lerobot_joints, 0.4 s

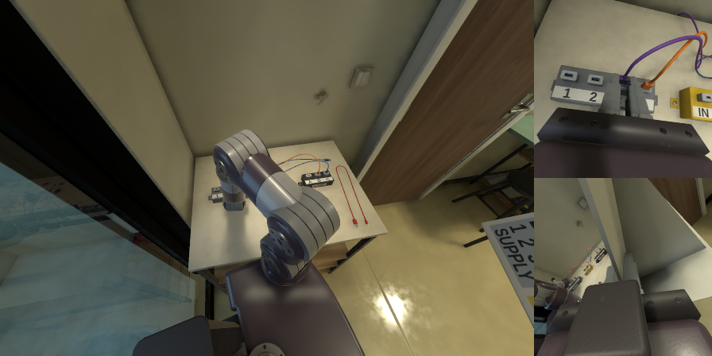R joints 41 17 29 85 -109 -93 77, 466 -266 335, 43 88 -22, 73 -48 -49, 7. L joints 112 -5 74 101 143 41 8, 4 570 79, 13 75 -65, 99 -17 0, 14. Torso joints 717. Base. Head 70 52. Camera -34 70 746, 21 58 -79, 94 -34 0
{"right_j1.pos": 41.2, "right_j2.pos": 17.2, "right_j3.pos": 29.0, "right_j4.pos": 84.8, "right_j5.pos": -109.4, "right_j6.pos": -92.6, "right_j7.pos": 77.1, "right_grip.pos": 8, "left_j1.pos": 111.5, "left_j2.pos": -5.0, "left_j3.pos": 73.8, "left_j4.pos": 100.7, "left_j5.pos": 143.1, "left_j6.pos": 40.9, "left_j7.pos": 8.1, "left_grip.pos": 15, "t1.pos": 716.5, "forward.pos": 0.0, "left.pos": 0.0, "turn_left.pos": 0.0, "pan.pos": 69.9, "tilt.pos": 52.0}

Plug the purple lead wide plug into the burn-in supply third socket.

{"right_j1.pos": 41.3, "right_j2.pos": 17.3, "right_j3.pos": 29.2, "right_j4.pos": 85.0, "right_j5.pos": -108.8, "right_j6.pos": -93.1, "right_j7.pos": 76.5, "right_grip.pos": 0, "left_j1.pos": 111.7, "left_j2.pos": -4.1, "left_j3.pos": 74.2, "left_j4.pos": 99.6, "left_j5.pos": 143.3, "left_j6.pos": 41.1, "left_j7.pos": 7.8, "left_grip.pos": 0, "t1.pos": 716.3, "forward.pos": -0.1, "left.pos": 0.0, "turn_left.pos": 0.0, "pan.pos": 69.9, "tilt.pos": 52.0}
